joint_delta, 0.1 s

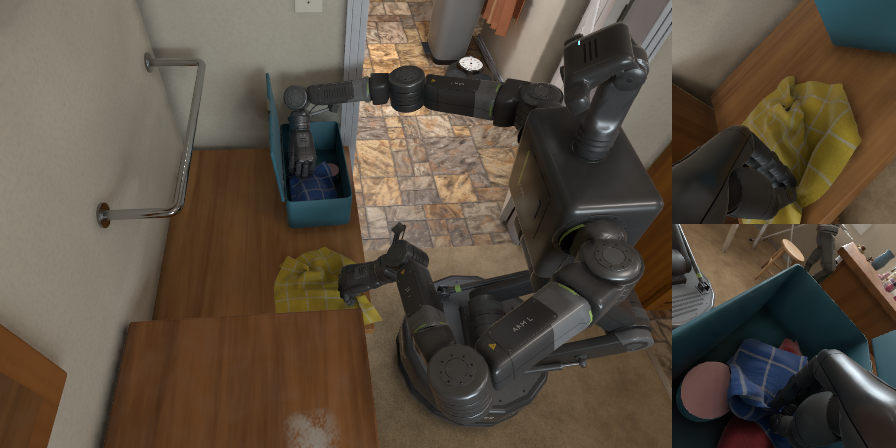R joints 86 30 -88 29 126 -87 -111, 610 -294 47, 7 3 -100, -23 97 2, 0, tips 14 36 125, 21 51 126, 3 51 126, -12 49 122, -27 49 110. L joints 86 37 -105 117 33 -71 89, 470 88 25, 0 0 -100, -99 12 0, 0, tips 13 -40 125, 19 -52 126, 4 -50 126, -13 -47 122, -28 -49 109. Torso joints 197. Base. Camera 544 628 1021, -2 -60 -80, -100 -1 3

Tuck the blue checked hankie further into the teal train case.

R499500500499500500499500t503526491i499487495m501493496r500498500l499500500 Lt505471487i500517493m501508496r500500500l500500500 B500500500
